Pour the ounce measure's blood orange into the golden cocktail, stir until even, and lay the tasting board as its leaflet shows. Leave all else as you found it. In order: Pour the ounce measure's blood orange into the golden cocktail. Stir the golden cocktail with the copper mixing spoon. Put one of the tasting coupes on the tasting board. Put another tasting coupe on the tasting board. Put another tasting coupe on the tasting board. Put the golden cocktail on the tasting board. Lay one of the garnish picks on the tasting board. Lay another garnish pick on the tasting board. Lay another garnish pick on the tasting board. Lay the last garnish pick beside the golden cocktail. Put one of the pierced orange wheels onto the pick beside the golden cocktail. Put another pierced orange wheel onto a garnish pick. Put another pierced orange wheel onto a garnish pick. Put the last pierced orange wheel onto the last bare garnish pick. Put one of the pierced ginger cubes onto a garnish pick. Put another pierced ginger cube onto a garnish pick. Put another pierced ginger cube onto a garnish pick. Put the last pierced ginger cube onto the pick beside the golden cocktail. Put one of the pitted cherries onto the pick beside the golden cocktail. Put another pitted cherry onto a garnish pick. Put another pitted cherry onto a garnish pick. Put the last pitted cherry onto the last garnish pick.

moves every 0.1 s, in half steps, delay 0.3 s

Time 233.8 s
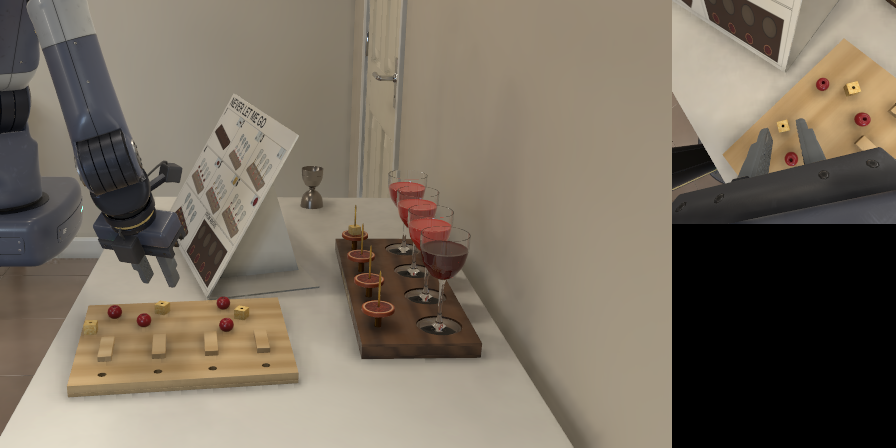C518 R437616530515587547595500469033e404489527

hold
hold
hold
hold
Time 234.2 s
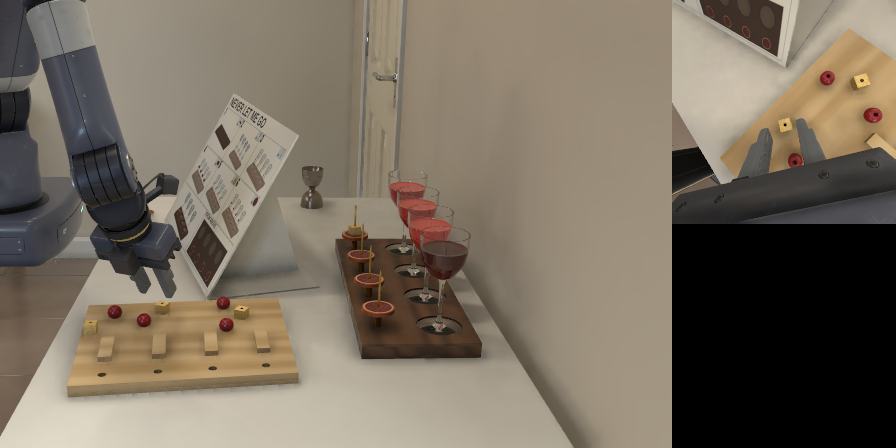C518 R437619530516587547595500468033e405490526

R501500502
hold
R501500502
hold
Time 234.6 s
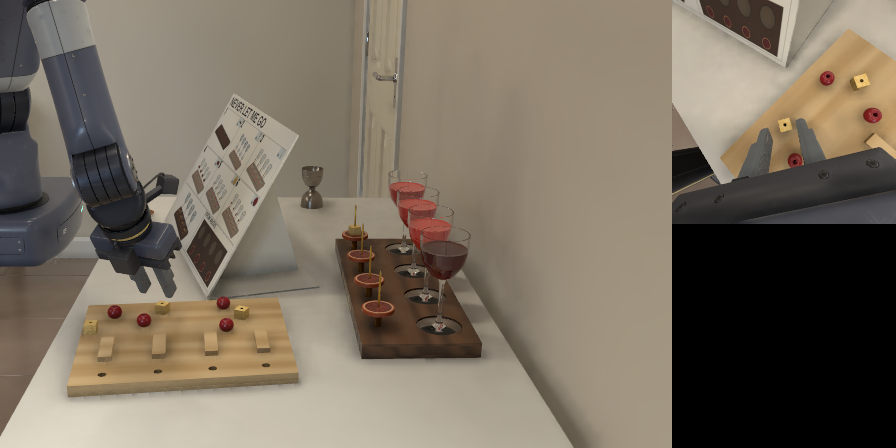C518 R437619530516587547595500468033e405490526

hold
R500506506
R503512514
R504522516
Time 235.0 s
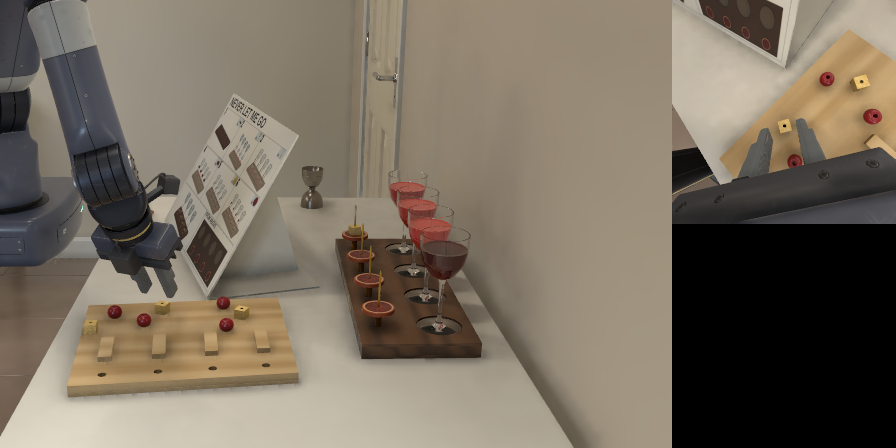C518 R437619531516587547595500468033e405490526

R503528512
R500526506
R501518502
hold
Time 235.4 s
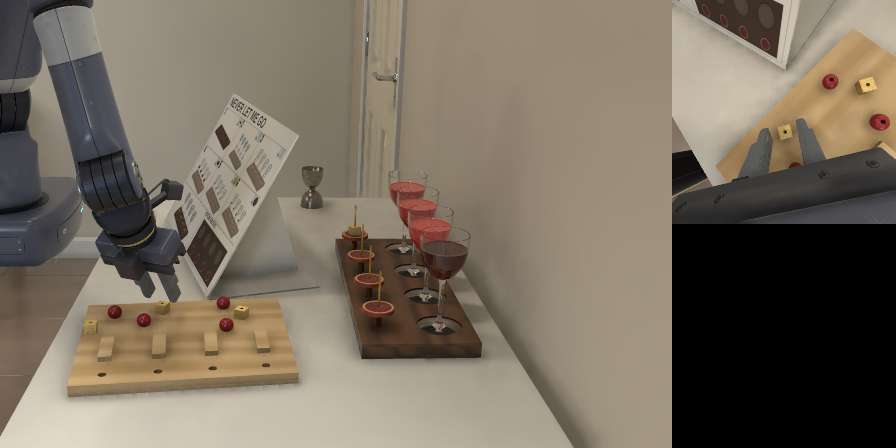C518 R438623533515587547595501468033e409493525

hold
hold
R498500501500500500478
hold
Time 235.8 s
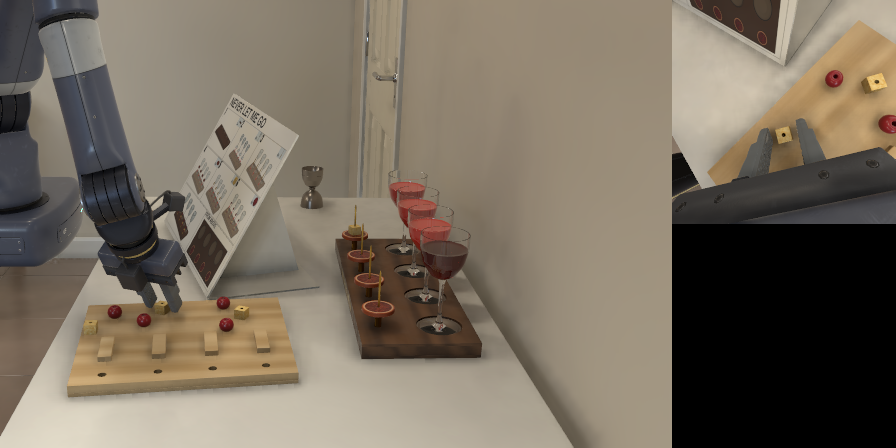C518 R438626533516587547595500468033e410495524

hold
hold
hold
R501498497
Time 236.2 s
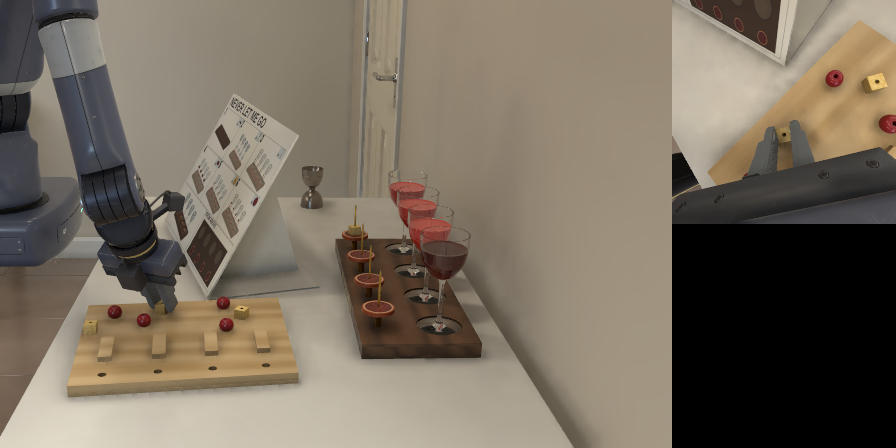C518 R438626533516587547595500468017e410495524

R505490491500500500493
R514480481
R535464473
R558448473
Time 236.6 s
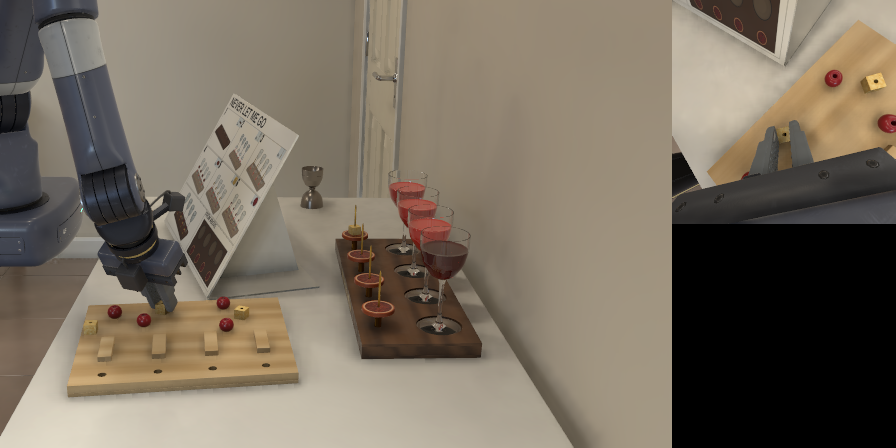C518 R439625533515587548595500468016e410495524

R580442490500502500500
R596442509501504497500
R602448529501506497500
R602454541
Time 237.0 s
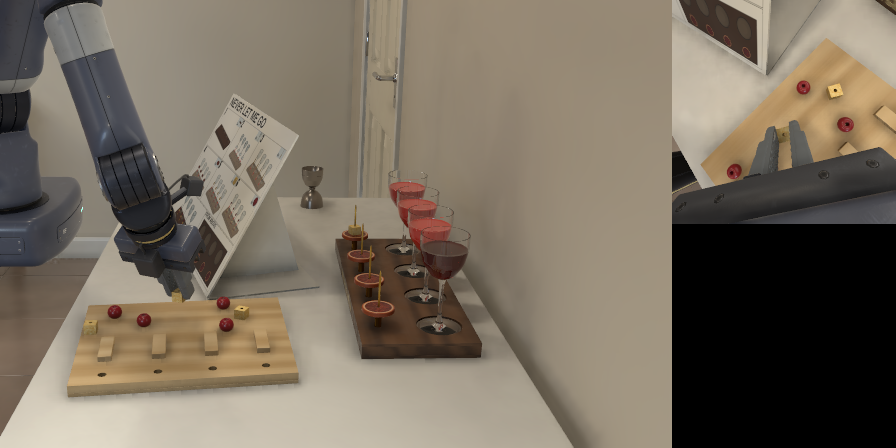C518 R450615528515587547595501468016e410492529

R600460551500504500500
R598464558502504499500
R596470563501506497500
R594472568
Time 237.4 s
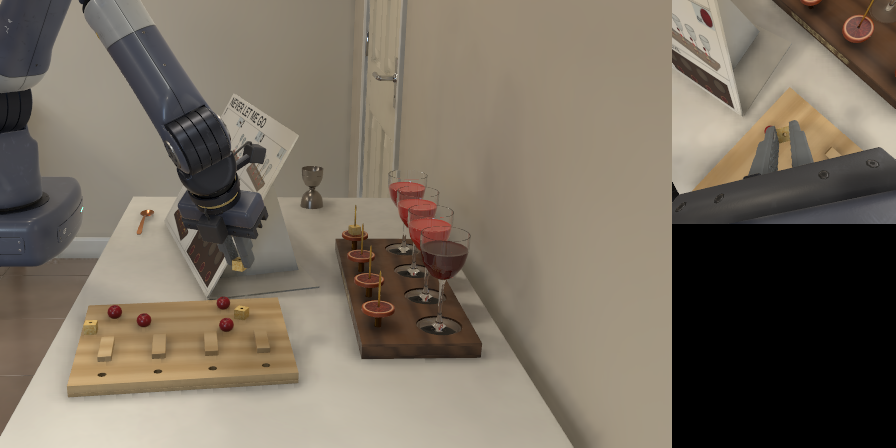C518 R473605535517587547594501465016e416491538

R592476573499504498500
R589480577500506500500
R582488582502506499500
R571494582501504497500
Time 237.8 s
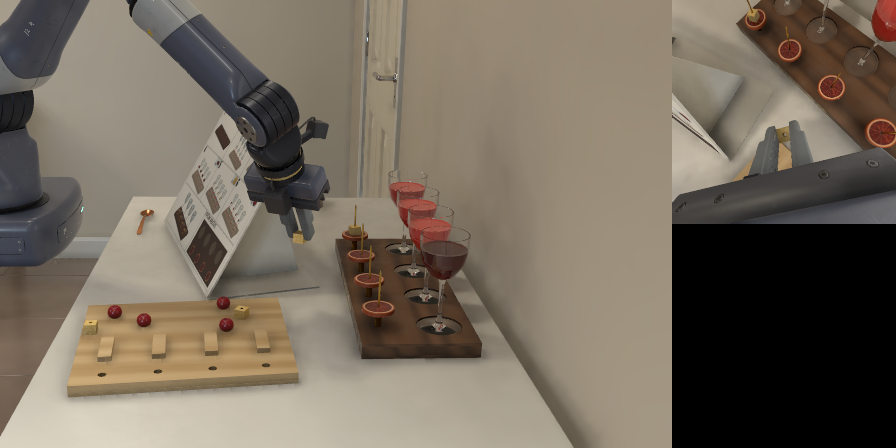C518 R494599549519587546592500462016e423494547

R552502576
R533508567
R514512546502502499500
R501510523
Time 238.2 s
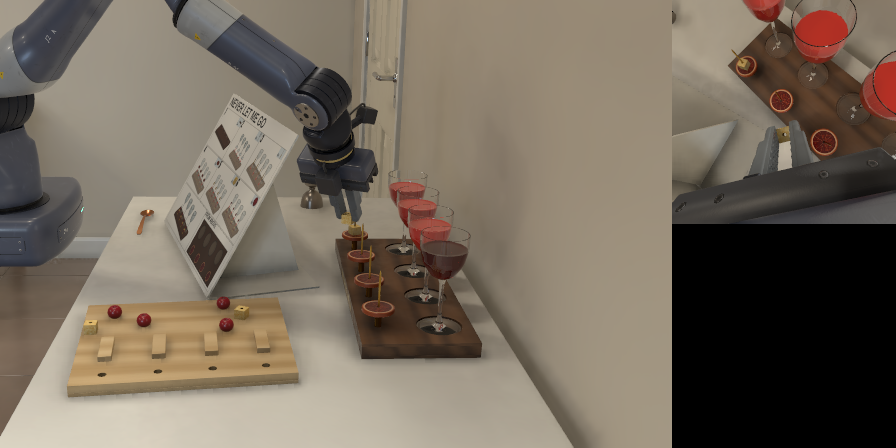C518 R510598567520587545591500459016e431498556

R496506510
hold
hold
hold
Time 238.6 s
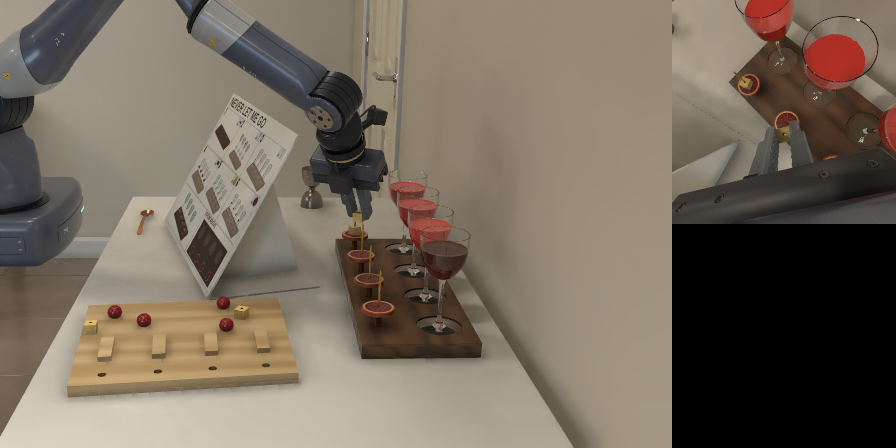C518 R512600573521586546591500458016e433500559

hold
hold
R496498500
hold
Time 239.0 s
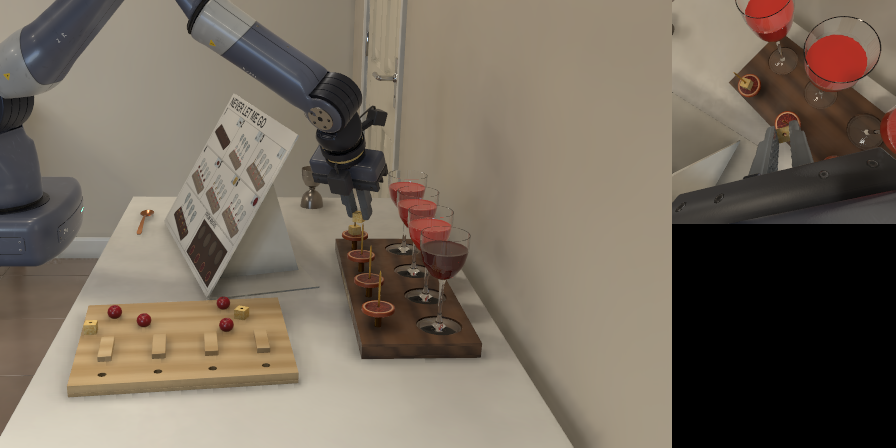C518 R512601573521586546591500458016e433500559

hold
R497498499
hold
R498498501
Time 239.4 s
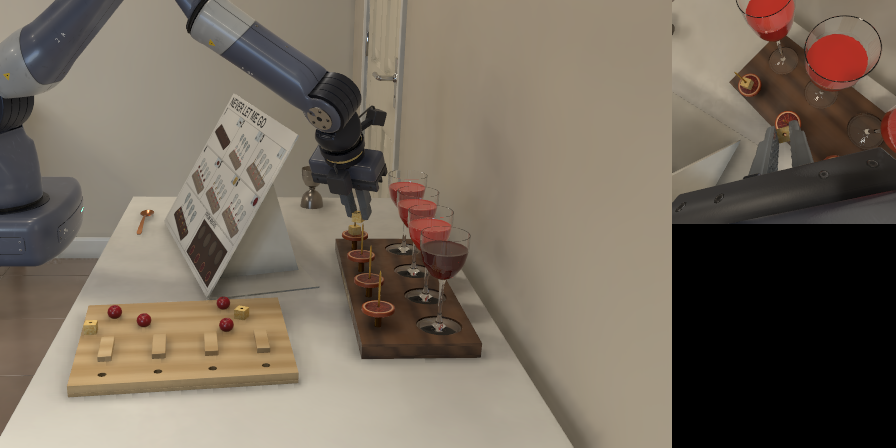C518 R511600573521586546591500458016e432500559

R503500512
R509502522
R509502522
R504502516
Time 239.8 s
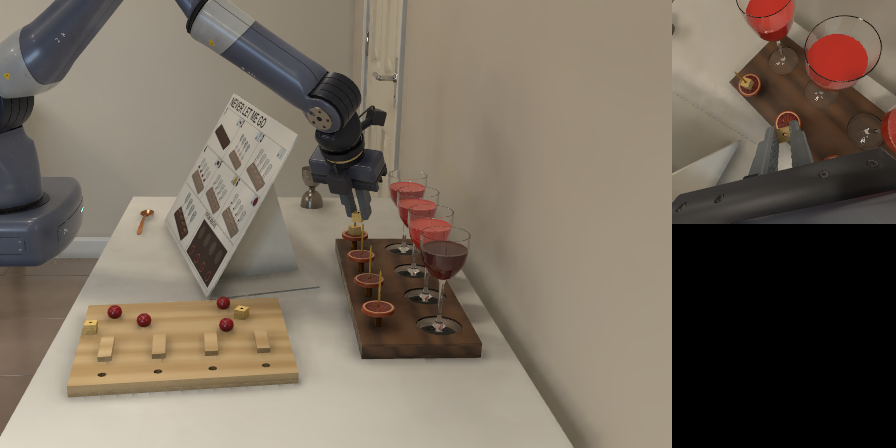C518 R512601574521586546591500458016e433500559

R500504506
R498506501
R497510499
R497512499
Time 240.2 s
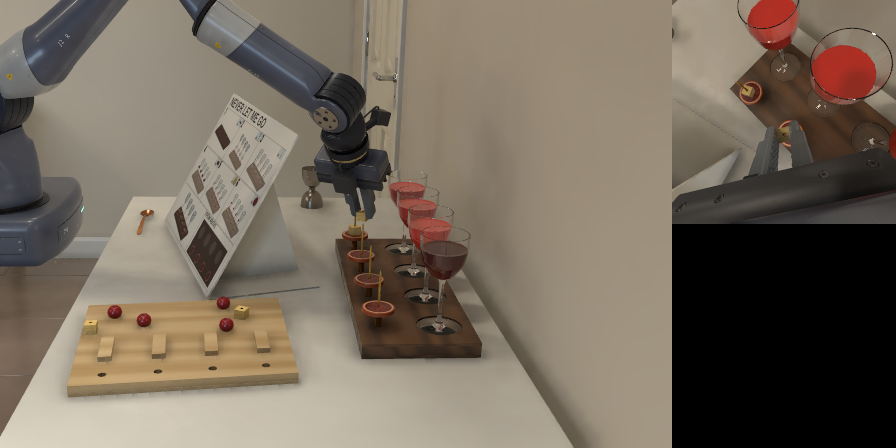C518 R513602578521586546591500458016e434501561

R499508498
hold
R497498499
hold
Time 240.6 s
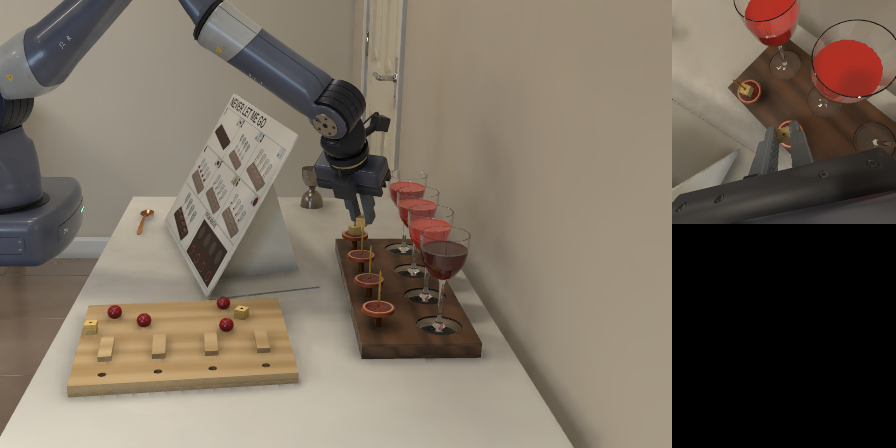C518 R513604578521586546591500458016e435502561

R498500501
R498508501
R497518499
R497528499
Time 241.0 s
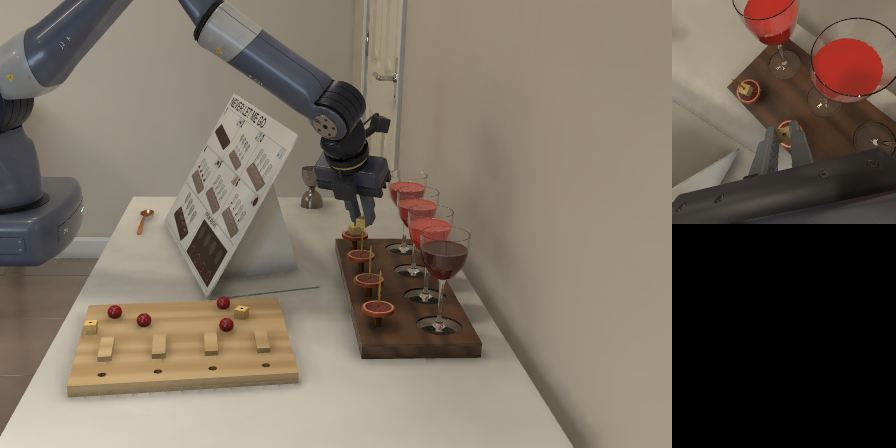C518 R513604578521586546591500458016e435502561

R497534499
R498538501
R497536499
R497528499
